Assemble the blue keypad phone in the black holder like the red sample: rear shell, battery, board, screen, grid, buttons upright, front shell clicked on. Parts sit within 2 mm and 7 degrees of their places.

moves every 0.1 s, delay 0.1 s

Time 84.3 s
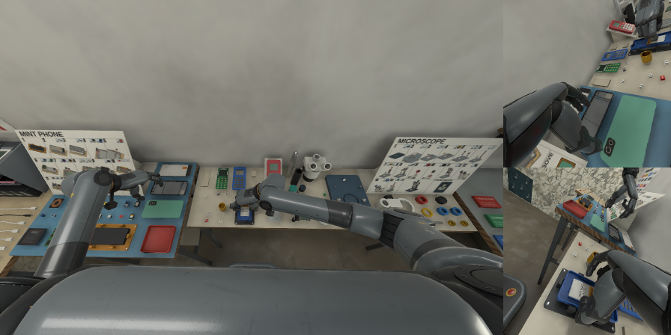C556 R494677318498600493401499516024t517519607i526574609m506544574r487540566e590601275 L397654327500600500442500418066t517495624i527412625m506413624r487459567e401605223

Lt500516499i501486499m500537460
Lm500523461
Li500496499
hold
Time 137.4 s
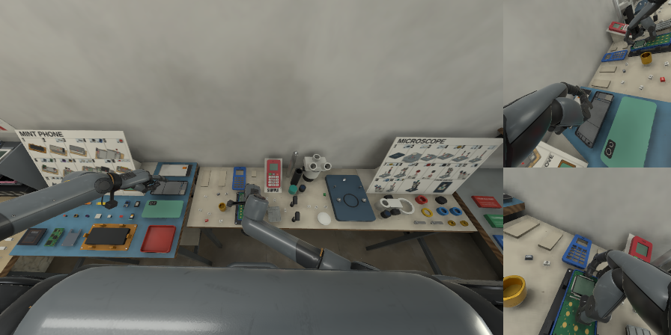C556 R496681331480598503517501599023t517519608i526572609m506544565r487542557e569619248 L398654327500600500442500418000t535423595i530390621m506460565r487463559e372553238

Ri500503500
hold
Ri500502501
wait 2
R500498500i500501501
R501495500
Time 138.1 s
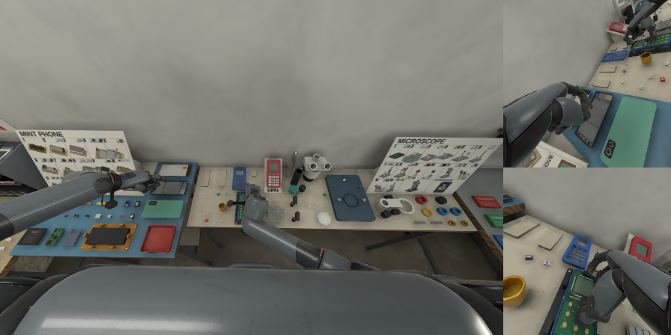C556 R496681331480598503517501599025t517518608i527575609m506544565r487542557e569619248 L397654327500600500442500418000t535423595i530390621m506460565r487463559e372553238

R501491500m500500502r500500501
R500490500i500499499m500500505r500499505
R499494500m500500506
Rm500500506r500499506
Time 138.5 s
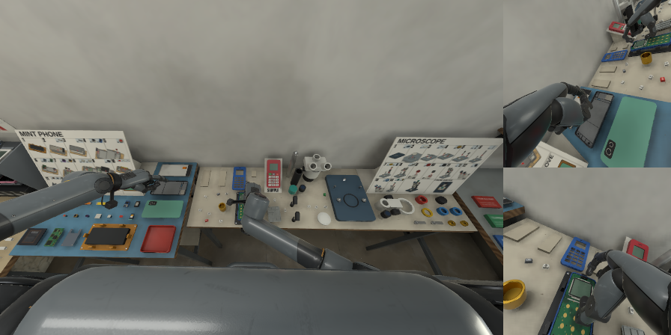C556 R496677331480598503517501599025t517518608i527575610m506544568r487541560e570619247 L397654327500600500442500418000t535423595i530390621m506460565r487463559e372553237

R500499500i500499500m500500505r500499505
hold
R501499500t500497500i500503500
R502494499500497500500t500491506i501509506m500500501r500500501
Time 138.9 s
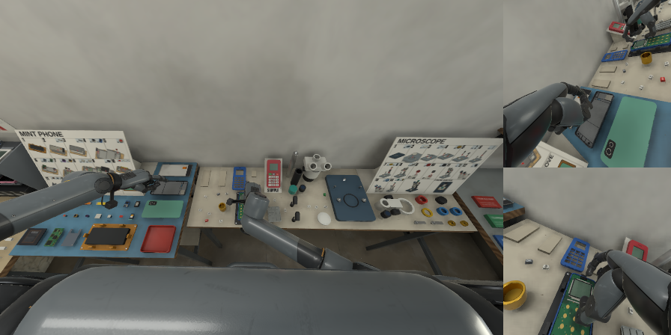C556 R496677331480598503517501599025t517518608i526574609m506544574r487540566e570619247 L398654327500600500442500418000t535423595i530390621m506460565r487463559e372553237

R504489498500493500500t500490510i501509509
R508491496500487499500t500492508
R513496494500480497500i500503504
R516499493500475497500t500498502
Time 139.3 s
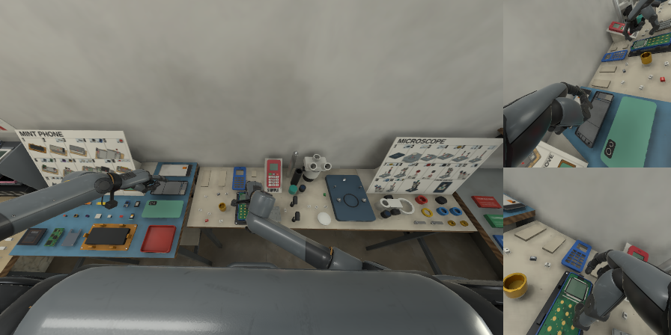C556 R499673330481598500502501600039t517508616i527584618m506544575r487540567e575618248 L398654327500600500442500418000t535423595i530390621m506460565r487463559e373553238

R517500492501473497500t500499501e540481515
R518500492501472497500
R518500491501472497500
R518500491501472497500
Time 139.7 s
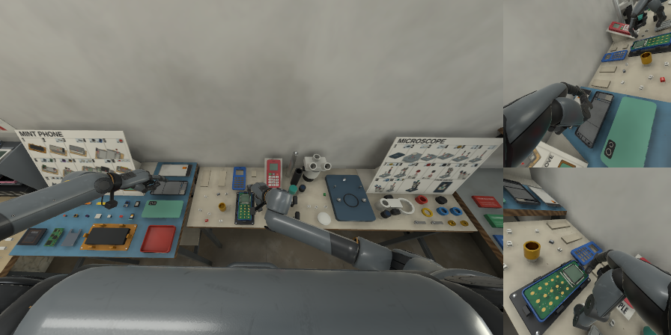C556 R505673327487599495467500594041t517507618i527585619m506544575r487540567e591610253 L397654327500600500442500418000t535423595i530390621m506460565r487463559e372553237

R518500491501472498500
R518500492502472498500
R518500492502472498500
R518500491502472498500
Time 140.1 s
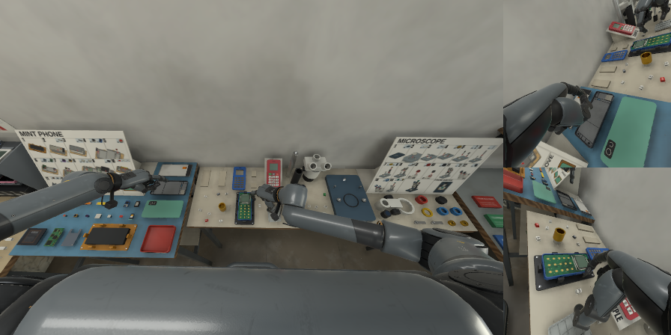C556 R514673323495600494427500569041t517507618i527585619m506544575r487540567e604597262 L397654327500600500442500418000t535423595i530390621m506460565r487463559e372553237

R519501491502472499500e514456534
R518502490502472499500e508454537
R518504491503473499500
R517509493502476499500
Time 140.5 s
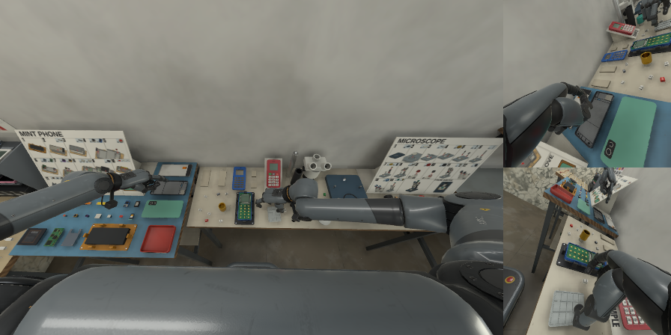C556 R521674318499600497405500532041t517507618i527585619m506544575r487540567e611579276 L397653327500600500442500418000t535423595i530390621m506460565r487463559e372553237

R514514495501481499500
R509515497501489500500
R504513499501495500500
R501507499
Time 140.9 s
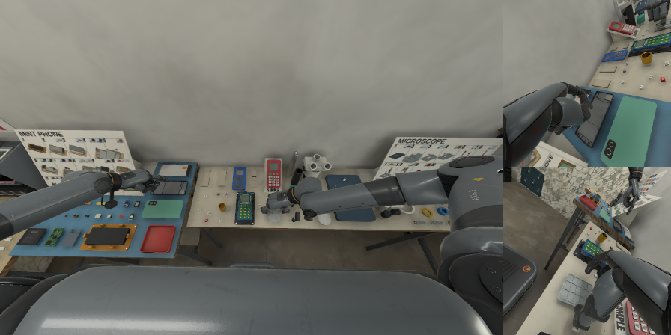C556 R527679316500600500400500510041t517507618i527585619m506544575r487540567e607567288 L398654327500600500442500418000t535423595i530390621m506460565r487463559e373553237

R500502500
hold
hold
hold
R498502499499498500500
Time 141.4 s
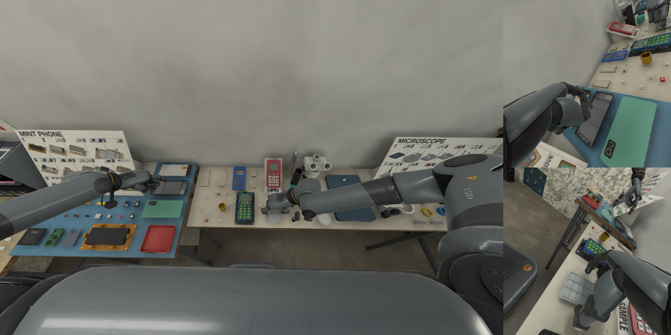C556 R527681317500600500400500509041t517507618i527585619m506544575r487540567e605568289 L397653327500600500442500418000t535423595i530390621m506460565r487463559e372553237

R497504499499496500500
R498505500500497499500
R500505501
R501505500
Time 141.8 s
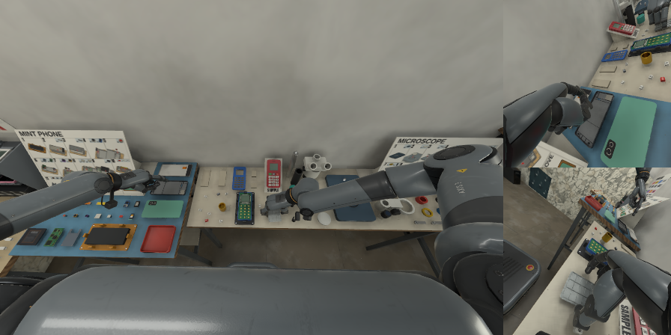C556 R526682316501600499400501505041t517507618i527585619m506544575r487540567e602566293 L398654327500600500442500418000t535423595i530390621m506460565r487463559e373553237

R501505500
R500506499
R500506500
R500505500
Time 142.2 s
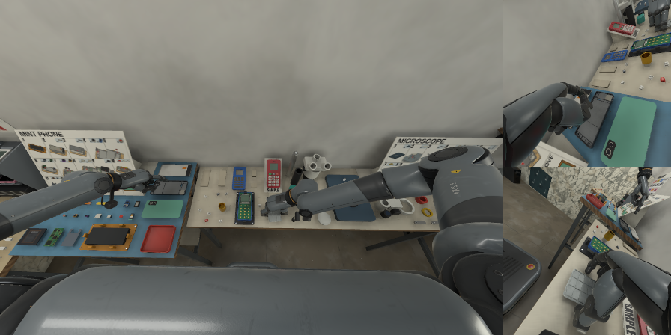C556 R526684316501600500400501505042t517506617i527585619m506544575r487540567e601568294 L397653327500600500442500418000t535423595i530390621m506460565r487463559e372553238

R500500500
Ri500501501
hold
hold
